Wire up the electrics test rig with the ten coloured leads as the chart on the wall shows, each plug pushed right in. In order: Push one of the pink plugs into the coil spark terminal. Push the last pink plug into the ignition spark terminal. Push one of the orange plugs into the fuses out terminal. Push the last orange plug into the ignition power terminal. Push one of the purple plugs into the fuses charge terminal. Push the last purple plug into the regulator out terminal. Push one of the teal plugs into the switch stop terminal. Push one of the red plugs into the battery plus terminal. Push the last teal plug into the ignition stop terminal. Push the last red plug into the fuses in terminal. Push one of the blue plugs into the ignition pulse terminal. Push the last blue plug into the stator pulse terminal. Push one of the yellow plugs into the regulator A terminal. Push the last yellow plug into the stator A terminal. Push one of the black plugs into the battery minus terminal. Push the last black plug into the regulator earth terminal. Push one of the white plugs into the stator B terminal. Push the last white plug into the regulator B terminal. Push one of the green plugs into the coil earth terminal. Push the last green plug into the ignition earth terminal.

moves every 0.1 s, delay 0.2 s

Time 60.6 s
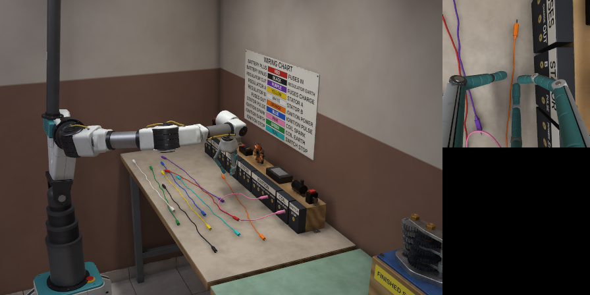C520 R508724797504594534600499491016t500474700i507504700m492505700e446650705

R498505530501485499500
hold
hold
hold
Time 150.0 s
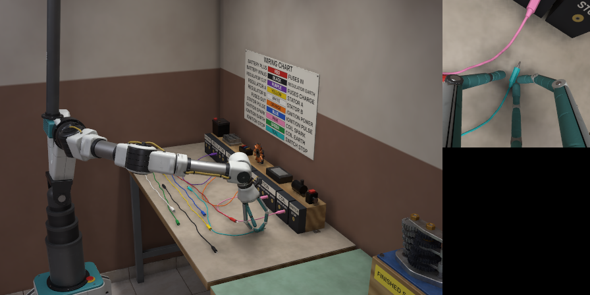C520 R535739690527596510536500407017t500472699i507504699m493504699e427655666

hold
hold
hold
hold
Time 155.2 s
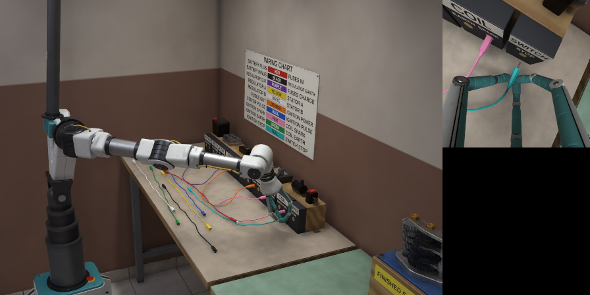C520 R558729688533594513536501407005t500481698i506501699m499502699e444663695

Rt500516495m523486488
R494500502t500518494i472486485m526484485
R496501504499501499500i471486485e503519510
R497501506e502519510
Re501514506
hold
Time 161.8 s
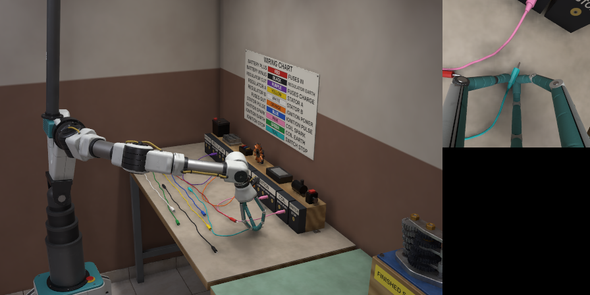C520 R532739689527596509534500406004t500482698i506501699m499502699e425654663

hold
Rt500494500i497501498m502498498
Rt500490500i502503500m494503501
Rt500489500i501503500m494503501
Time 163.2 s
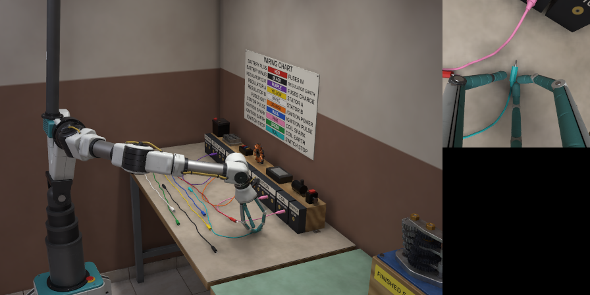C520 R532739689527596509534500406016t500473699i507504699m493504700e425654663

R492465494501501496500
R488468490502501493500
R489478490502501493500
R492488494
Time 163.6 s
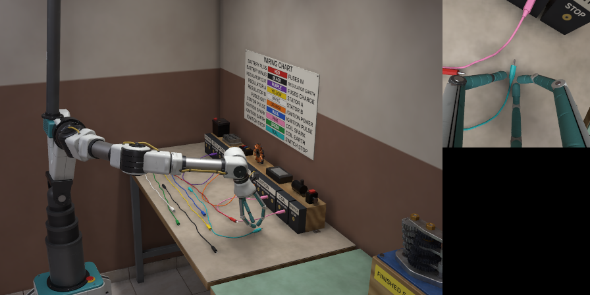C520 R532732688530595510533499406016t500473699i507504699m493504700e423654661

hold
hold
hold
hold
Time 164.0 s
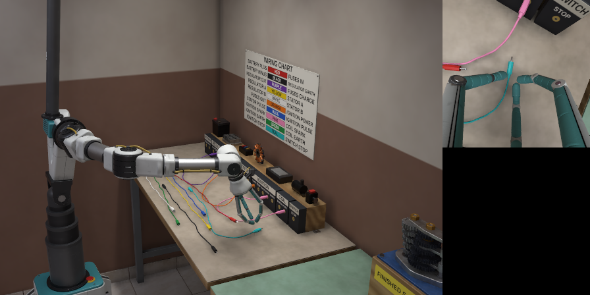C520 R530728686534593511533499406016t500473699i507504699m493504700e418655655

hold
R501503502500494500500
R503508503500488500500
R507515504501482500500
R509519505501478500500
R509522504501478500500
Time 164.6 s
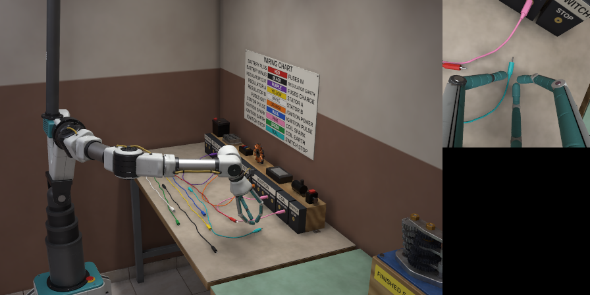C520 R530729687534593513537499407016t500473699i507504699m493504700e418655656

R508523505500480500500
R504522503500486500500
R501519503
R499513501
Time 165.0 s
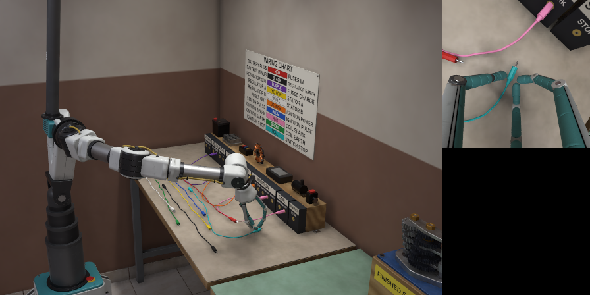C520 R533736688529593521558500418016t500473699i507504699m493504700e423658660

R498506501
hold
Rm495502502
Rm492502503
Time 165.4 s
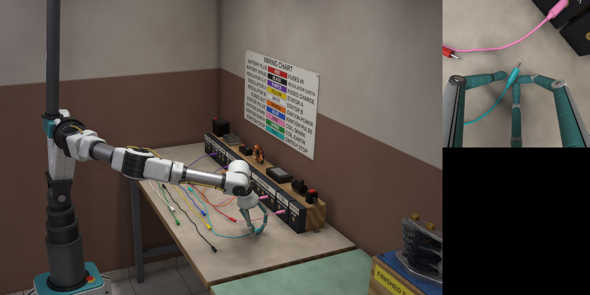C520 R534741689527593523563500423014t500473699i507504699m495504698e425660662

Rm490503504
Rt500505500i496498500m502498501
hold
Rt500505500i495498500
Rt500505500m502499501
Rt500505500
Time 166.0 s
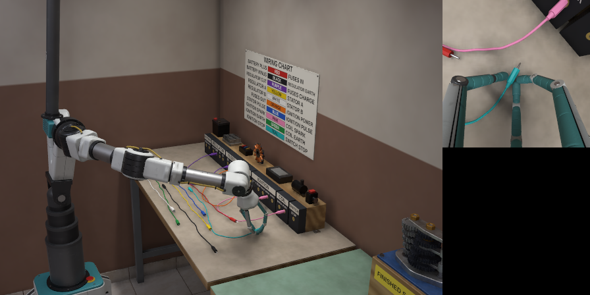C520 R534741689528593523563500423010t500477699i506503700m496502699e425660662

Rt500508497i486493494m510494496
Rt500518493i475486486m521487488
Rt500525490i465481480m530482482
R498495501i466482480
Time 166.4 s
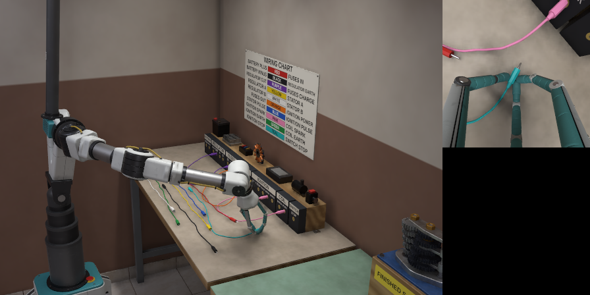C520 R534741689528593523563500423007t500480700i506502701m497502699e425660663

R498485500
R502473500500502500500
R509462499500506500500t500516495i475487487m521487489
R522460499500512500500t500515495
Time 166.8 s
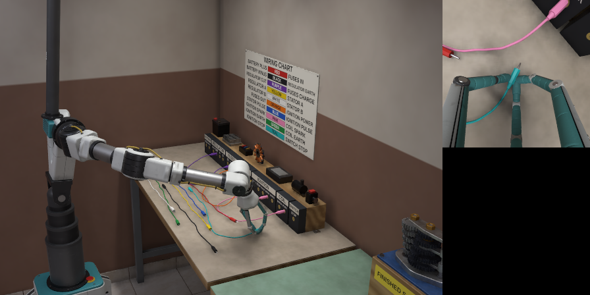C520 R534741689527593523563500423004t500482698i505501700m498502698e425659662

R538464498500519500500
R545474498499522500500
R543486500499519500500m521488489
R535496502499515500500t500518494i472486485m524486487
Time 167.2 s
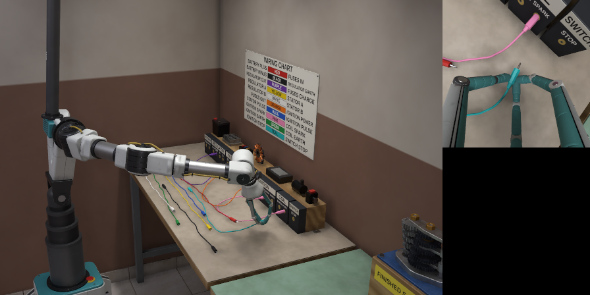C520 R541730688530593520555501416005t500482698i505501700m498502698e429656667

R526501503500510500500t500521493i469484483m527484485
R515502504t500516495i475487487m521488489
hold
R497499502499501499500
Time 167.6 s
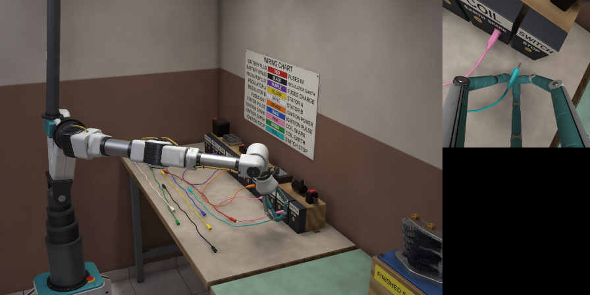C520 R555727687532594514538501408004t500482698i505501700m498501698e441659688

R494497500
R493498500499500499500
hold
R493498502
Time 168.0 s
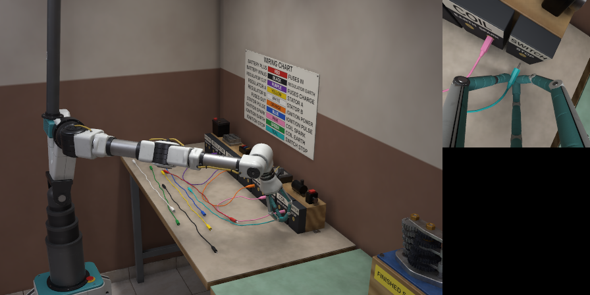C520 R557727688533594514536501407005t500482698i505501700m498502698e445664699

hold
hold
hold
hold
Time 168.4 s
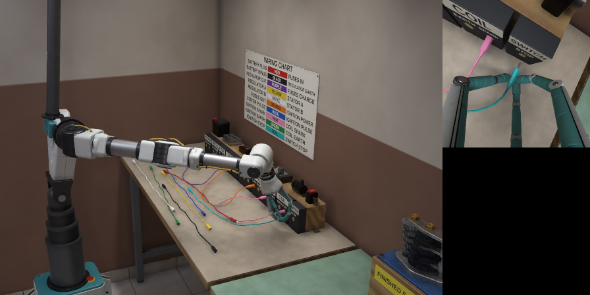C520 R558728688533594513537500407005t500482698i505501700m498502698e445664699

hold
R494500504t500519494i472485485m524486487e500513501
R496502506500500499500i471485484m525485486e499517499
R497502507e497517497
hold
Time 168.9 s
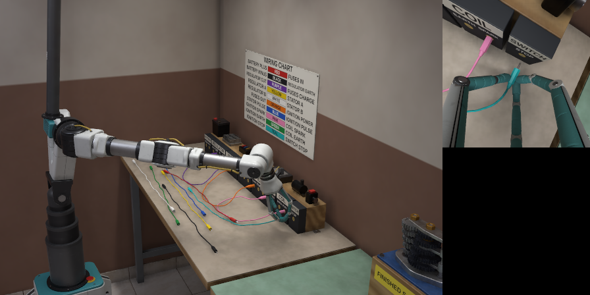C520 R558728688533594513537501407004t500482698i505501700m498502698e445664698

hold
hold
hold
hold
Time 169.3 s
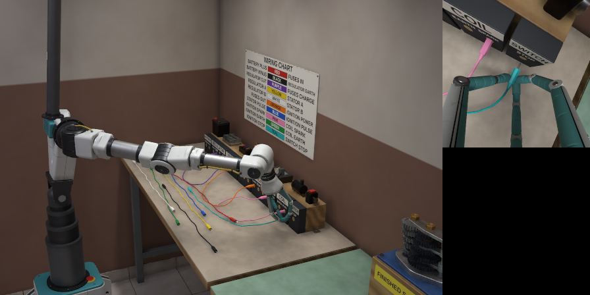C520 R559729689533593513537500407004t500482698i505501700m498502698e445668699

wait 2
R485496499498500503500i471485485e499488491
R478494496497500507500t500518494i472486485m523486487e498491496
R478493496t500517494i473486486m523487488
Ri474486486m522487488
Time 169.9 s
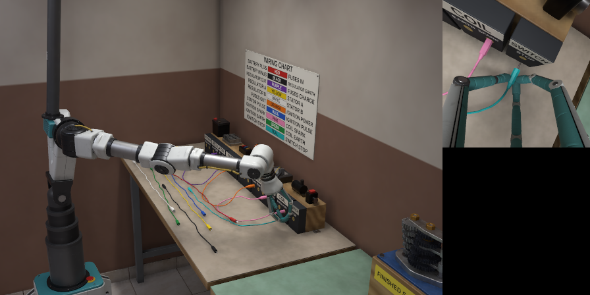C520 R558729689533594513537500407004t500482698i505501700m498502698e445668698

R489498502499500502500t500517495i474487487
Rt500516495m521487489
Ri475487487
R493498502
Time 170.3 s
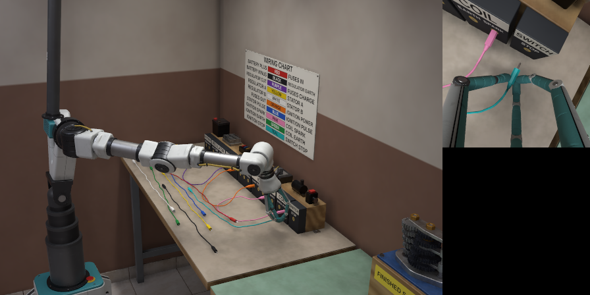C520 R554728687527596511537500407004t500482698i505501700m498502698e445667698

hold
hold
hold
R496499503501501498500
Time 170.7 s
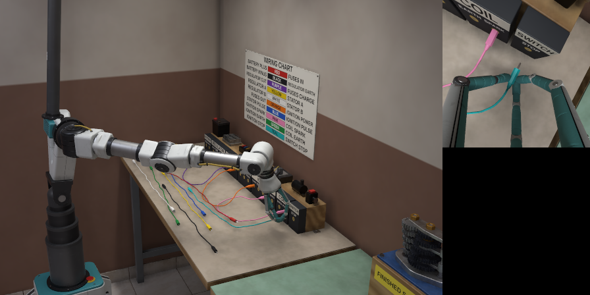C520 R554728687527596511537500407005t500482698i505501700m498502698e445666698

R500501504501501496500
R503502505502501495500e498499494
R505503506502501494500e496486485
R505503506502501494500e495484483
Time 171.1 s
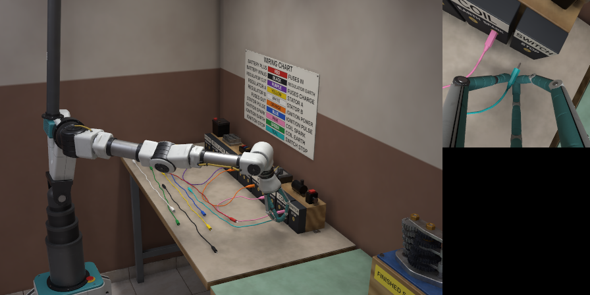C520 R555728688528595511536500407005t500482698i505501700m498502698e445667699

R504501506502501494500e497492488
R501501505e498502495
Re500506500
hold
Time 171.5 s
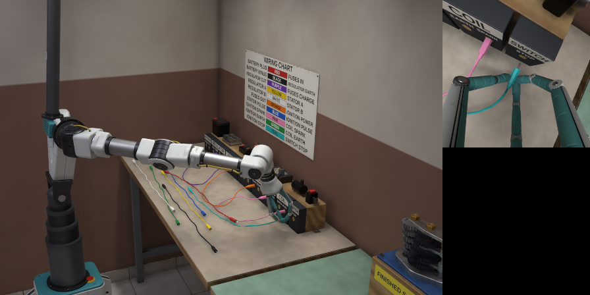C520 R559729689534593513535500406005t500482698i505501700m498502698e444663694

hold
R494498502
Re500506502
hold
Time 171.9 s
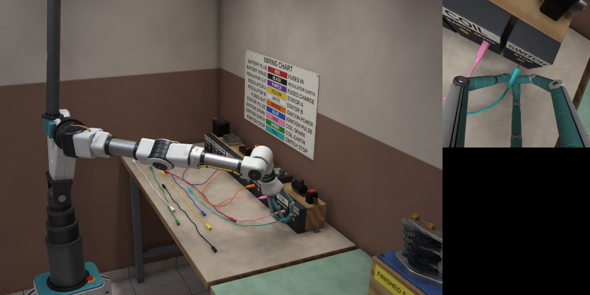C520 R560730689536593513535500406005t500482698i505501700m498502698e444663694

Rm521488489
hold
hold
hold
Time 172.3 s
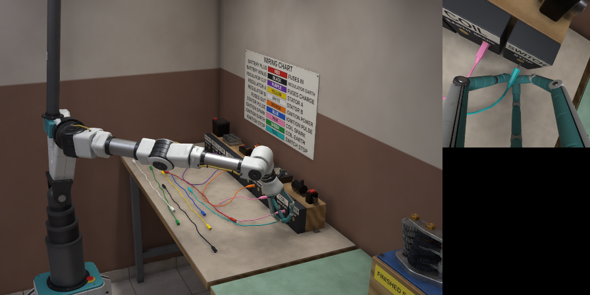C520 R560730690536593513535500406005t500482698i505501700m498502698e444663694

hold
R491498501500500501500e500512506
R489497501499500501500e504521512
Re503522511
R491498502499500501500
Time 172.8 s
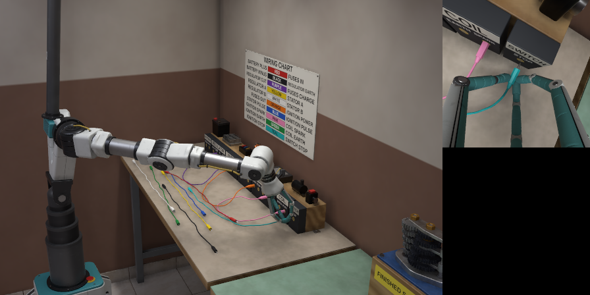C520 R560730689535593513535500406005t500482698i505501700m498502698e444663695

Re499505500
R492498501
hold
hold
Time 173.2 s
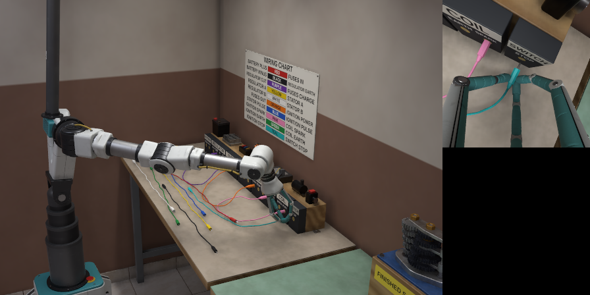C520 R559730689534593512535500406005t500482698i505501700m498502698e444668698

hold
hold
Rt500518495i473486486m523486488
R494498503t500519494i471485485m525485487
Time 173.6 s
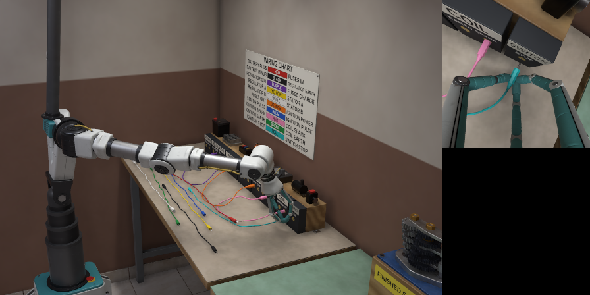C520 R559729689534593512535500406005t500482698i505501700m498502698e445668698

Ri471485484m525485486
hold
hold
hold
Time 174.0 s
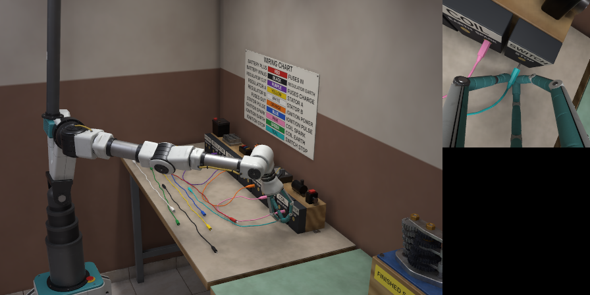C520 R559729689534593512535500406004t500482698i505501700m498502699e445668698

hold
R488500498500501500500e492472474
R482499500500500500500
R478496503500499500500
R476494506t500523492i467483481m529483483
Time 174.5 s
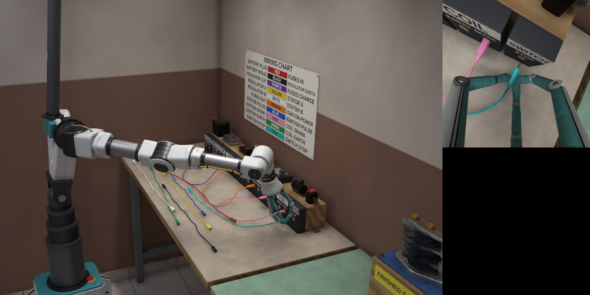C520 R559731688533594512534500406004t500482698i505501700m498502699e444666697

R474497506499499502500t500520493i471485484m525485486e487487475
R465498503499500503500e480489466
R454498501499500504500e474493458
R447498501499500504500e470498454
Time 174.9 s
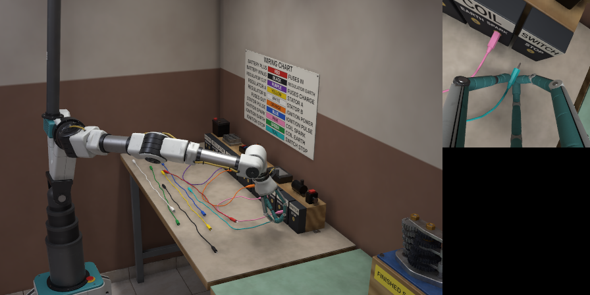C520 R552730689533594512535499406004t500482698i505501700m498502699e438651683

R450503501499499504500e472505461
R460512501e481512471
R473520500499500503500e489517485
R484525500499500502500e497519494
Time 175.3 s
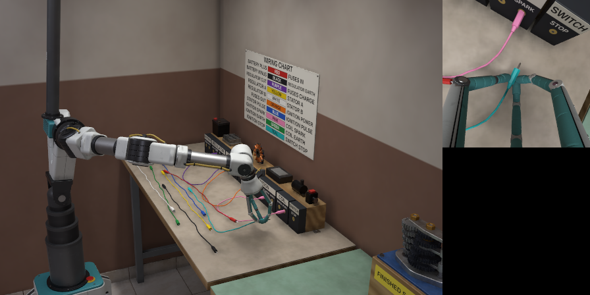C520 R537730689530595511535500406004t500482698i505501700m498502699e428649667

R492523501e502517500
R496515501
hold
hold
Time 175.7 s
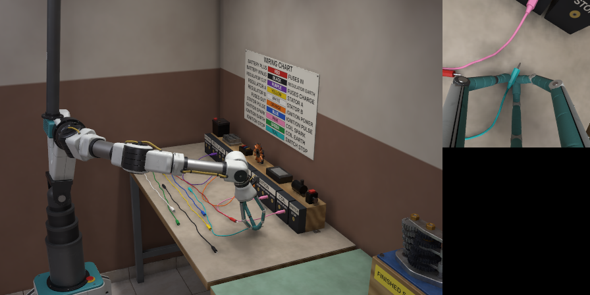C520 R532738689528596510535499406004t500482698i505501700m498502699e425654662

hold
hold
Rt500493500i502503500m494503501
Rt500489500
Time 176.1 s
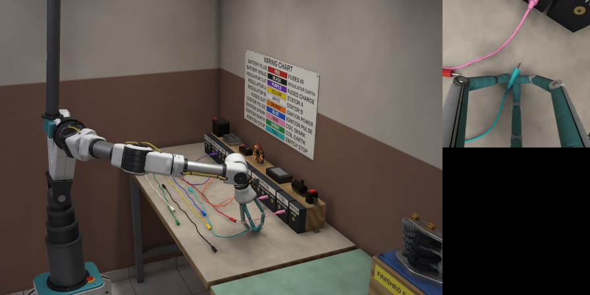C520 R532739689528596510535500406004t500482698i505501700m498502699e425655662

Rt500488500
Rt500494501
Rt500502501
hold
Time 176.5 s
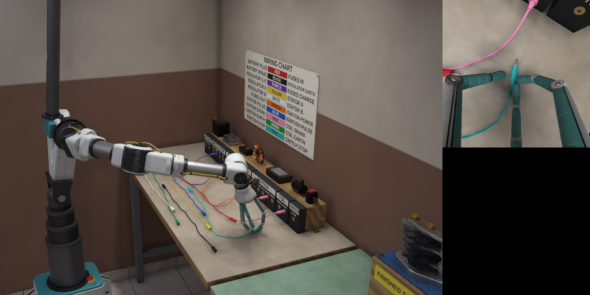C520 R532739689528596510535500406018t500470698i507504700m493504699e425655662

hold
hold
hold
R498484500
R497471499500500499500e498500498
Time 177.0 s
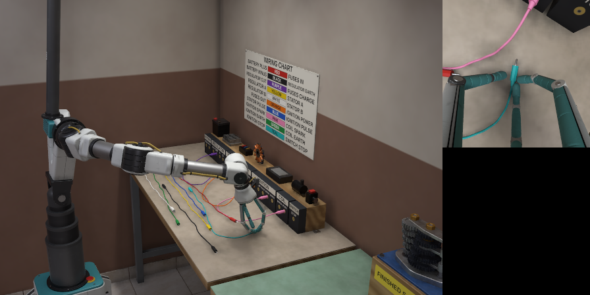C520 R532739689528596510535500406016t500473699i507504700m492505699e425655662

R493463494502499496500
R489467489503499494500
R490477489503499494500
hold
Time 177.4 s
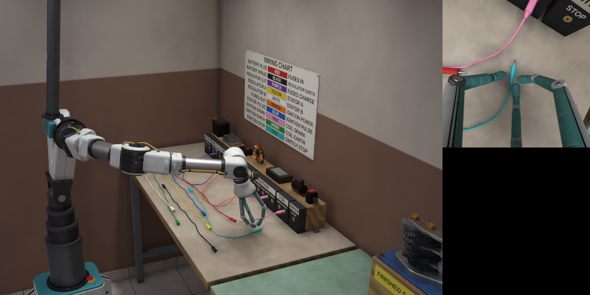C520 R532732688530595511535500407016t500473699i507504700m492505699e423654661

hold
hold
hold
hold
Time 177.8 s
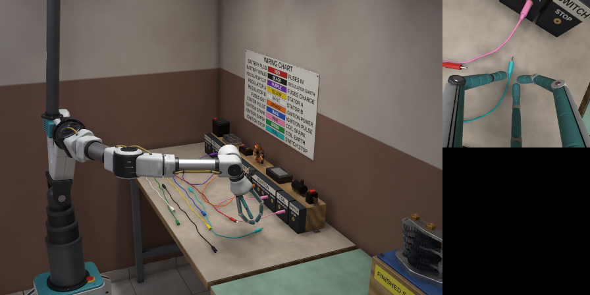C520 R530728686534593513536500407016t500473699i507504700m492505699e418655656

hold
R501504501500495500500
R503509503500490500500
R507516504500483500500
R509520505500479500500
R509523505500479500500
